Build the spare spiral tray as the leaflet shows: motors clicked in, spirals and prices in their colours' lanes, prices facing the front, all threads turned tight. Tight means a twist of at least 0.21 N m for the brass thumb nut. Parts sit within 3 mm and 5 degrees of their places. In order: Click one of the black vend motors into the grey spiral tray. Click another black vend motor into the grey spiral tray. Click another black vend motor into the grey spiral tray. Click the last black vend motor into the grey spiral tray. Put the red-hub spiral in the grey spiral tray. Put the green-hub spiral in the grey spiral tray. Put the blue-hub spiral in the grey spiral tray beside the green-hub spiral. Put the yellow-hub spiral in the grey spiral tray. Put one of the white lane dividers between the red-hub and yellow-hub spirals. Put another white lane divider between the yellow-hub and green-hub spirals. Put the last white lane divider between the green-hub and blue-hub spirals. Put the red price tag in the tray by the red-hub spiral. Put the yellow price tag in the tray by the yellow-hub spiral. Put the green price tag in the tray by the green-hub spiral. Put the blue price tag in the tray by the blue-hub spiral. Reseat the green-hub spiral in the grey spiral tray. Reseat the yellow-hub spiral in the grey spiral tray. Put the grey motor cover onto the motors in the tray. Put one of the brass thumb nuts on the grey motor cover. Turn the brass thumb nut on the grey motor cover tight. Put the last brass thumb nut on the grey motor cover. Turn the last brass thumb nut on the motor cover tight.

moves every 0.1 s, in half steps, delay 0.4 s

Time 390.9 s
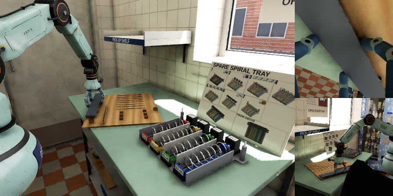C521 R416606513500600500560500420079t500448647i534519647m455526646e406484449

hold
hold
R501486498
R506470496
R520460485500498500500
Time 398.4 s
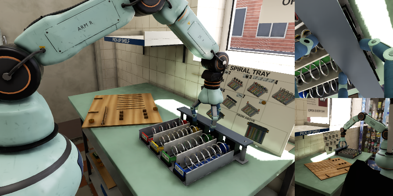C521 R562592422500600500588499453079t500447646i531519648m453525646e497479392

hold
hold
hold
Rt500488500i511507500m495503500
Rt500485499i512507500m492505500
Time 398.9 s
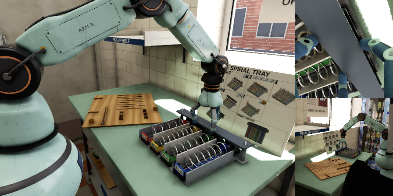C521 R562595422500600500588499453079t500447646i531519648m453525646e498481392

Rt500482498i513507500m489506500
Rt500496500i507504499m496503500
Rt500504501i500500499m502500500
Rt500507502i497498499m505499500
Rt500505501i497498499m505499500
hold
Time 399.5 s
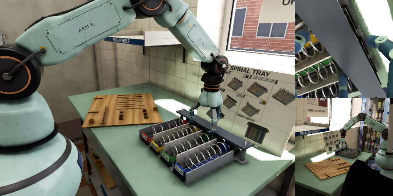C521 R562595422501600500588499453104t500431645i543525649m445529647e498481392

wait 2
R500494500
R500488500
R500486500
R500488500
R500492500
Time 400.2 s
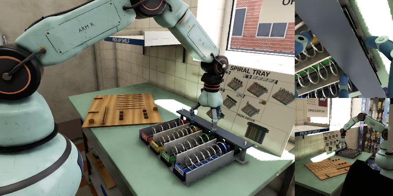C521 R562595422501600500588499453095t500438647i540524647m449529646e498481392

hold
hold
R499486502500498500500t500507500i495497500m505497500
R495472506500494500500t500513500i490494500m511494500
R487462518500484500500t500513500i490494500m511494500
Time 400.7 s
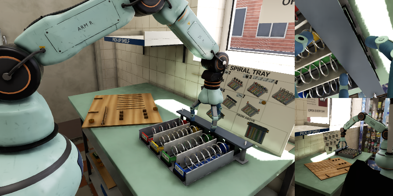C521 R562592422501600500588499453095t500438647i540524647m450529646e497479392

R478460532500470500500t500511500i489494500m511494500
R469470547497456501500t500511500i490494499m510494500
R461484559497446501500t500511500i495497500m510494500
R455496565500440500500t500512500i496497500m510494500
R454502569500436500500t500513500m511494500
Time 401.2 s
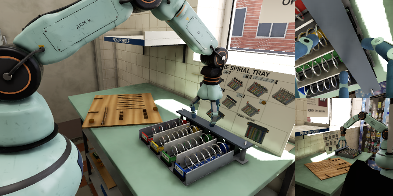C521 R560587424501600500591499458076t500449647i533519647m458524647e495476392

R454506569500436500500t500503499i497498499m501499499
R454510569499436502500t500513496i483490493m516491494
R454510569499436502500t500505500i499500500m503499500
R455510567500438500500t500515496i485491493m517490494
R455508567502438501500t500499502i508505503m496502503
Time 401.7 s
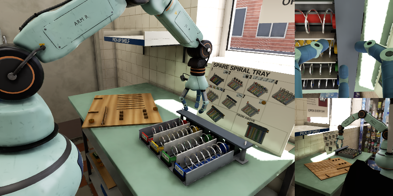C521 R550583439501600499600499508047t500466647i525514647m472516647e489472399

R454508569502436501500
R454510569500436500500
R454510569500436500500
R454508569500436500500
R454508569500436500500
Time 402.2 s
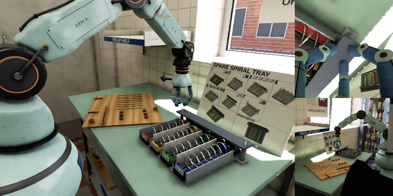C521 R537585457501600499578500563020t500479644i513507643m485509643e483475409

R455512567500438500500
R455514567502436501500
R455520565502438501500
R459530558500444500500
R469540545500458500500
